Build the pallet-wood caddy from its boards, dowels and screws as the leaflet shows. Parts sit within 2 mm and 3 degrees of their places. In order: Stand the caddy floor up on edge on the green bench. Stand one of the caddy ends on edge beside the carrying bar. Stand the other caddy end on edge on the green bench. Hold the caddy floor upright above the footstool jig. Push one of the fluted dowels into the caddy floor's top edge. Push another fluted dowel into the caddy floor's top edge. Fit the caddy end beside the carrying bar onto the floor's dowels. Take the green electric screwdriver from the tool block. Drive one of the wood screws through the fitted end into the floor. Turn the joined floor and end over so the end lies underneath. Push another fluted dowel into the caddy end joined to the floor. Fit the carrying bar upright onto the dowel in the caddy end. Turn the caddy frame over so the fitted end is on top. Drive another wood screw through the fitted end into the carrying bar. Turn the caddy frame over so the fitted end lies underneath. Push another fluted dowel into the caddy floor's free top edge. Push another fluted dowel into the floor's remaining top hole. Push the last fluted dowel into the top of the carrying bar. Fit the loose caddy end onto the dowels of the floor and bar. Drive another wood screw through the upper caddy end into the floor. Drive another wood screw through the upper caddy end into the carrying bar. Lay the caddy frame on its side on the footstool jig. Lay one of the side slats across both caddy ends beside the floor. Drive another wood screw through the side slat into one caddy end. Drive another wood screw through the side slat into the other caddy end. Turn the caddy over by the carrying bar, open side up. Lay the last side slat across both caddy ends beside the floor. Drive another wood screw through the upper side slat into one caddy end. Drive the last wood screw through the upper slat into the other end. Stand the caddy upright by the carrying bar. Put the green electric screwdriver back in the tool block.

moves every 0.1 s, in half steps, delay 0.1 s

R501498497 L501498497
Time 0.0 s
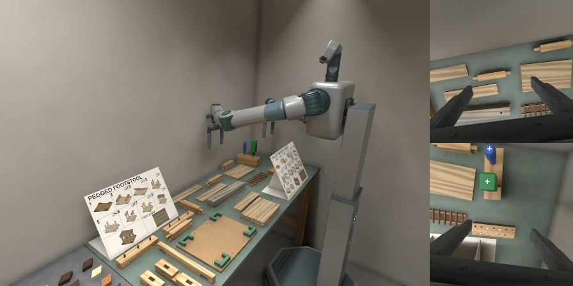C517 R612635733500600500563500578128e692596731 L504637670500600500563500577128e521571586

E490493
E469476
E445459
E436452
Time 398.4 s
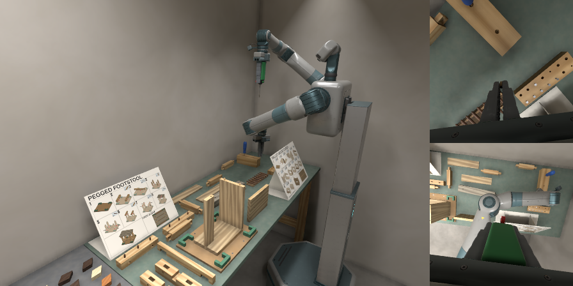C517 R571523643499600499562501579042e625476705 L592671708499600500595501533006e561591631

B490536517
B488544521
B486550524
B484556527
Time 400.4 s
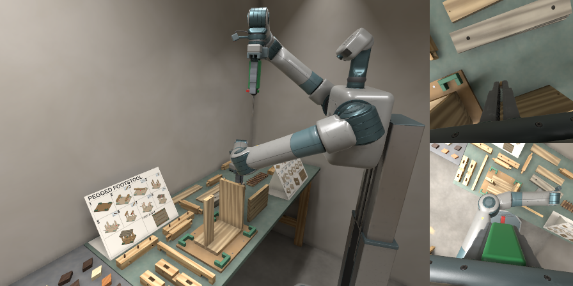C517 R538524501499600500531500595042e568476579 L536670570499600501578500563006e532591487

hold
hold
hold
hold
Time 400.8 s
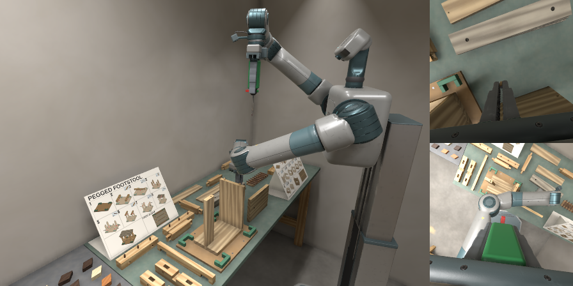C517 R538524503499600499531501595042e568476579 L536671572499600500578501563006e532591487

hold
hold
hold
hold
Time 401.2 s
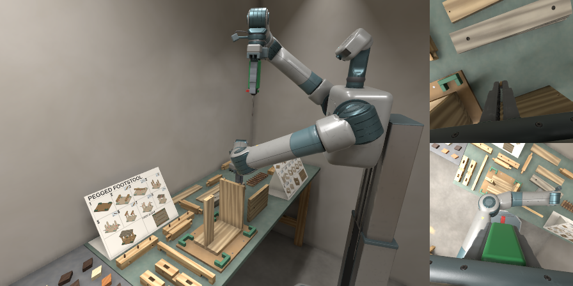C517 R538524502499600500531501595042e568476579 L536671571499600500578500563006e532591487

hold
hold
L494486495
L483470493500498500500
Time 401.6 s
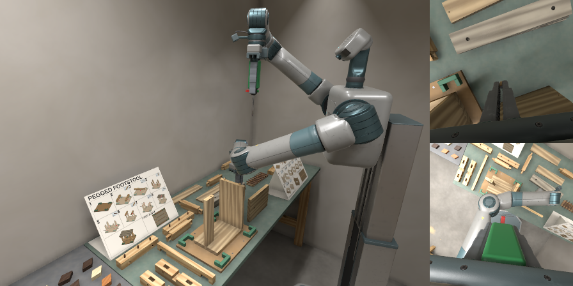C517 R538524502499600499531501595042e568476579 L536670571499600500578500563006e532590487

L463444489
L449424485500496500500
L440408477499494503500
L439402471499494503500
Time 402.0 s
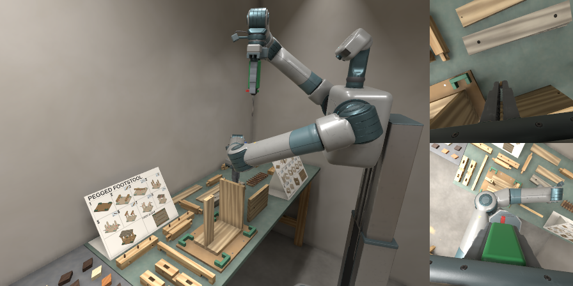C517 R538524502499600499531501595042e568476579 L528659569499600500576500564006e527584484

L438400463499494503500
L441400458499494503500e459438463
L441404447499494504500
L444408436499494504500
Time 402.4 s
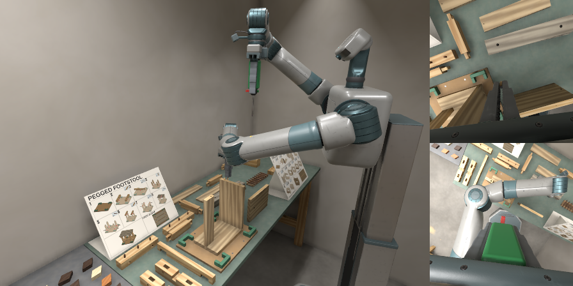C517 R538524502499600499531501595042e568476579 L517642562497600500574502567006e520574477

L449414424500494506500
L454422414500492506500
L460432406500492506500
L466442398500494506500
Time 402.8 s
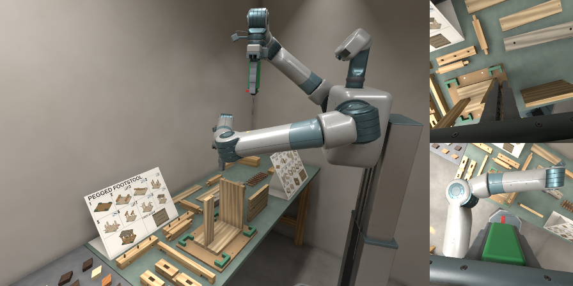C517 R538524502499600499531501595042e568476579 L508628548493600500571505570006e514567463

L470452390498494507500
L473458387500494506500e483476392
L475466382499494504500e488478388
L479472379499494503500
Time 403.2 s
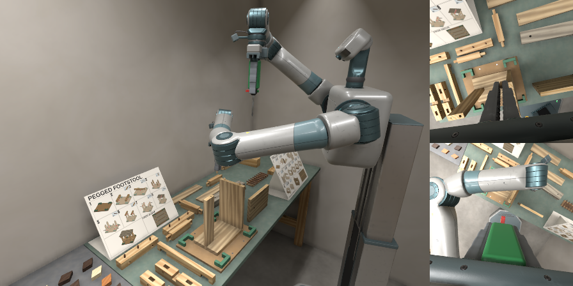C517 R538524502499600500531501595042e568476579 L503621531489599500569507572006e511564449

L481480378498492501500
L482482382499492498500
L480484385500490492500
L482486388500490487500
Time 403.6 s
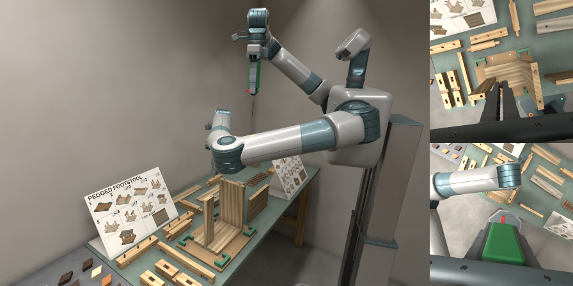C517 R538524502499600500531501595042e568476579 L499618507490599500565507576006e511562424

L485496400500490485500
L489508419500492485500
L494528447498494488500
L498542473
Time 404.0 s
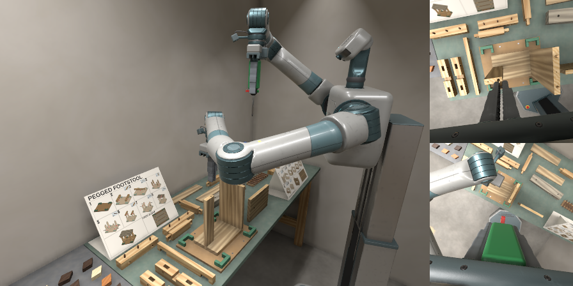C517 R538524501499600500531501595042e568476579 L496618493498600500561501579006e514562412

L500542492
L502534499
L503518501
hold
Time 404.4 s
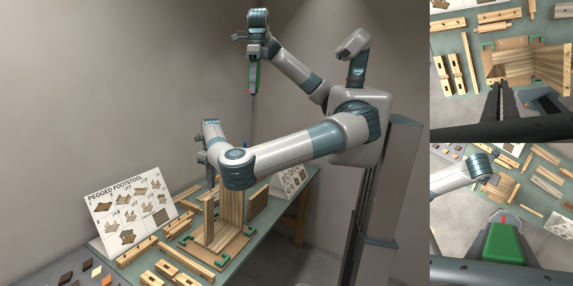C517 R537524502499600500531501595042e568476579 L496625491500600499561501580006e516566409

hold
hold
hold
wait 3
L503496503
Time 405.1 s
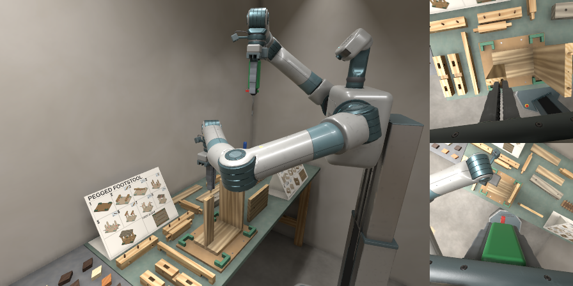C517 R538524502499600500531501595042e568476579 L496626491500600500561501580006e516566409

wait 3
L505502503e499496498
L505506503
L505512503
L503516503
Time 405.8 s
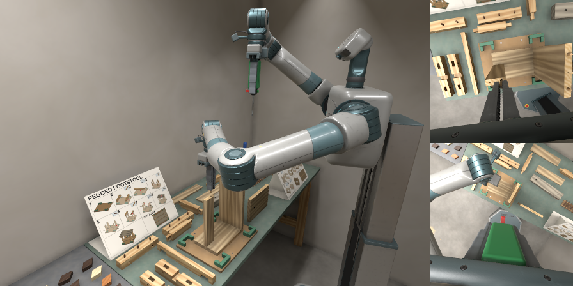C517 R538524502499600500531501595042e568476579 L496626491500600500561500580006e516565409

L505518503
L505518503
L503516503
L503516501
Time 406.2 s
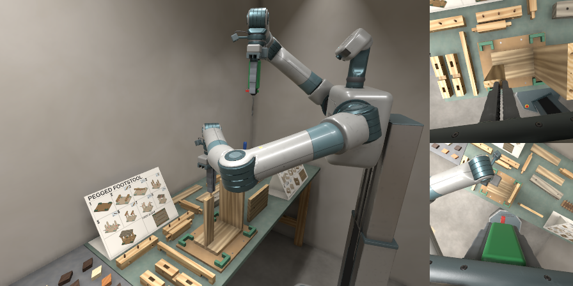C517 R538524502499600500531501595042e568476579 L496630491500600499561501580006e516567409

L503514501
L503514503502500499500
hold
hold
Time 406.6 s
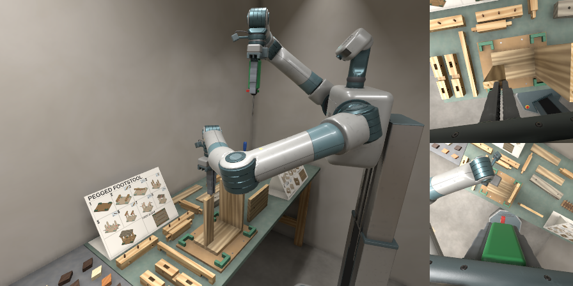C517 R538523501499600500531501595042e568476579 L496632491500600500561500580006e517568409

L505508503
hold
hold
hold
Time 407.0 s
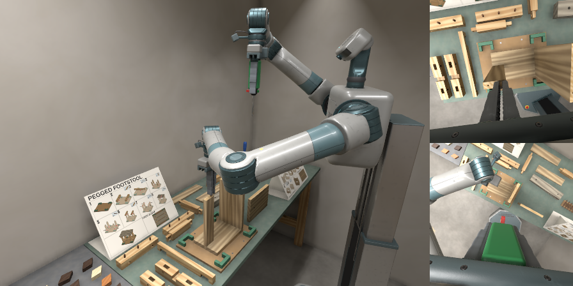C517 R538524502499600500531501595042e568476579 L496632491500600500560500580006e517568409

hold
L505502503500500500510
L505500503
L503496501
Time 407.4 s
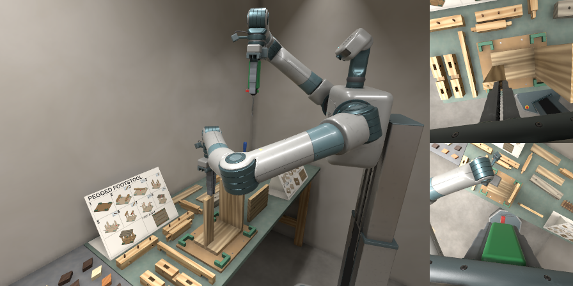C517 R538524502499600500531501595042e568476579 L496633491500600500561500580016e517569409

L503488501
L503480501
L504472501
L504470501
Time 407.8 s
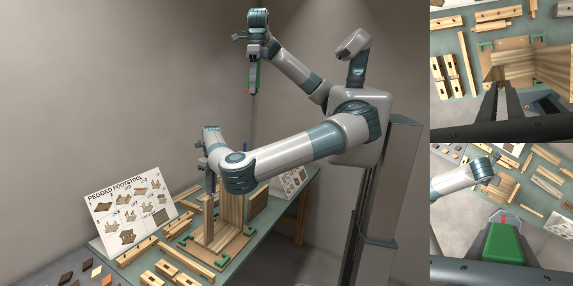C517 R538524502499600500531501595042e568476579 L496632492500600500561500580016e517568409

L503474501
L503482501
hold
hold
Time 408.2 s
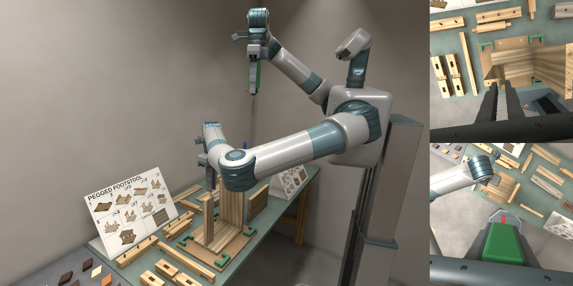C517 R538524502499600500531501595042e568476579 L496627491500600500560500580016e516566409

L503498501500500500484
hold
hold
hold
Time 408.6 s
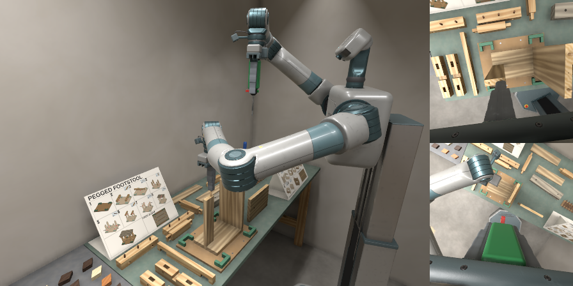C517 R538524502499600500531501595042e568476579 L496627491500600500560500580000e516566409

hold
L503500501
L503504501
L504512501
L504518501
L503522501
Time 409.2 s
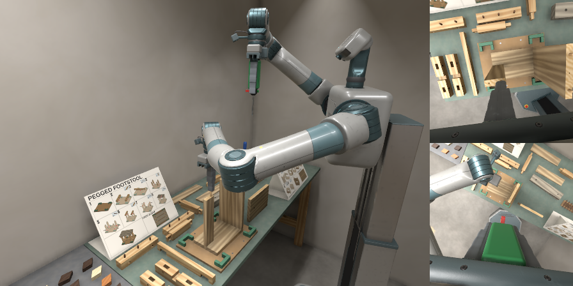C517 R538524502499600500531501595042e568476579 L496629491500600500561500580000e516567409

L503522501
L503530501
L503536501
L503540501
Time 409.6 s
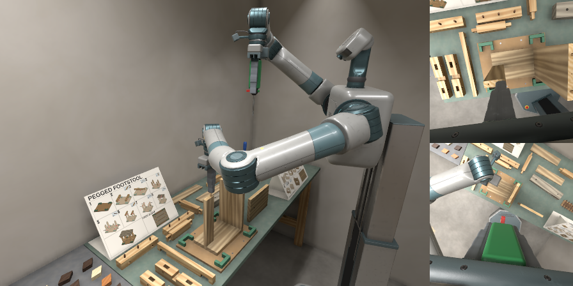C517 R538523501499600500531501595042e568476579 L496630491499600500560500580000e517568409

L503542501
L503542501
L503540501
hold
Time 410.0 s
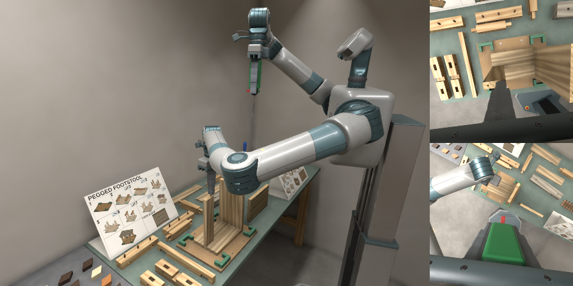C517 R538523501499600500531501595042e568476579 L496632491499600501561500580000e517569409

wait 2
L504538499
L504540499
hold
L504540499
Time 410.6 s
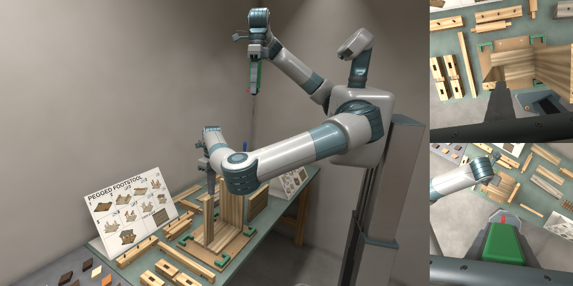C517 R538523502499600500531501595042e568477579 L496632492499600500561500580000e517569410

L504540499
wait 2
R501492497 L503532497
R504486492 L503522497
R512478484 L503502497
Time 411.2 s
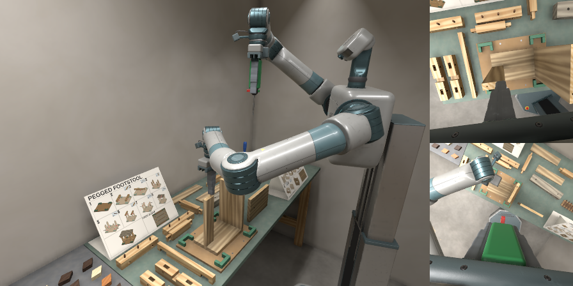C517 R539523501499600500531501595042e568477579 L496632492499600500561500580000e517569410

R516472478 L504478499
R519472479 L509454501500504500500
R520474483 L519434513500508500500
L539442532500518500500e486472528
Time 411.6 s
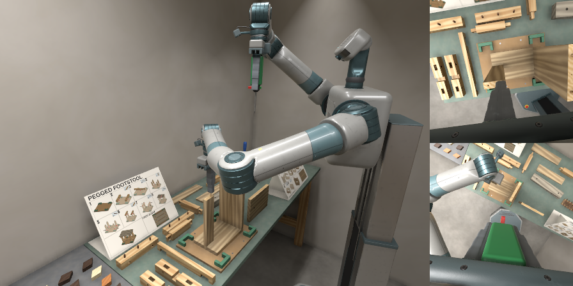C517 R539519498499600500531500595042e569474575 L496629492500600500561500579000e516568410

R514490498 L554462552498528501500e483480545
L567484565498536501500
L569496573500540500500
L571502572500542500500
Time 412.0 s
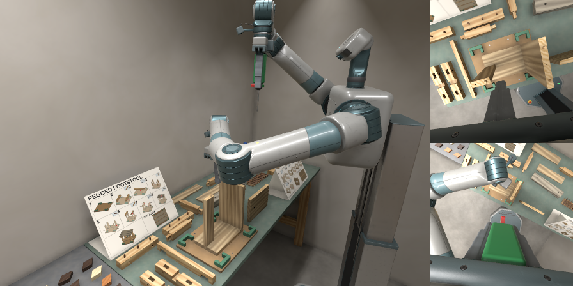C517 R541518497499600500531501595042e570473574 L506622502500600500576500565000e513564418

L573506571500544500500
L575506571500544500500
L575508573500542500540
L575512573500542500540
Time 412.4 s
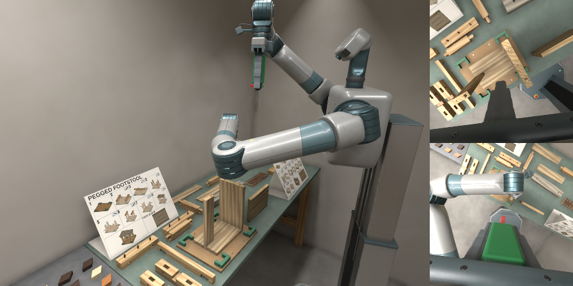C517 R541518497499600500531500595042e570473574 L517623513500600500589500546000e512566428

L574516575499542498540
L573520573501542497513
L573522573502542499500
L573526571500542500500
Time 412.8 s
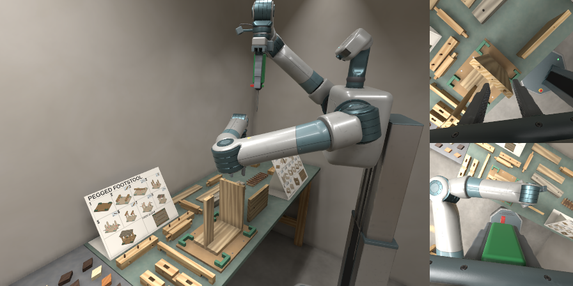C517 R541518497499600500531501595042e570473574 L529626526500600500598500522050e512568442

L573528571500542500500
L573532571500542500500
L573536573502542499500
L573540573502542499500e524516585
